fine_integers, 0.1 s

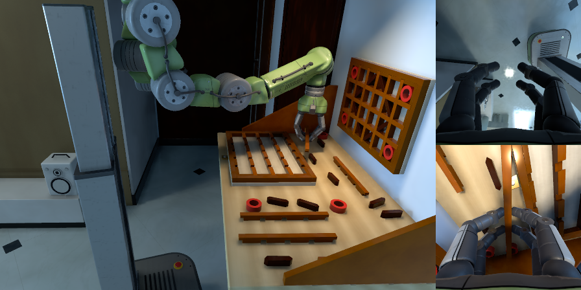R 589 -157 58, 0 0 -100, -84 54 0, 6, tips 18 -11 146, 18 11 146, -18 11 146, -18 -12 146. L 205 481 57, 1 0 -100, -18 -98 0, 30, tips 18 23 147, 18 -23 147, -18 -23 147, -18 23 147. Base. Camera 20 -927 445, 27 86 -43, 96 -29 1
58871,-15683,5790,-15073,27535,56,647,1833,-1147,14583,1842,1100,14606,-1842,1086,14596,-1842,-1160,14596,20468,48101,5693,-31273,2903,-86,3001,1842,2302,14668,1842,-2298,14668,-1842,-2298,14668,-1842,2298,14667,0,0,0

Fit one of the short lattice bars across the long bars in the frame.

57105,-14501,5695,-12785,28741,61,0,1832,66,14035,1842,-730,13745,-1842,-773,13689,-1842,733,13683,20478,48093,5694,-31266,2903,-102,2984,1842,2266,14687,1842,-2262,14694,-1842,-2262,14694,-1842,2262,14693,-1,-3,0
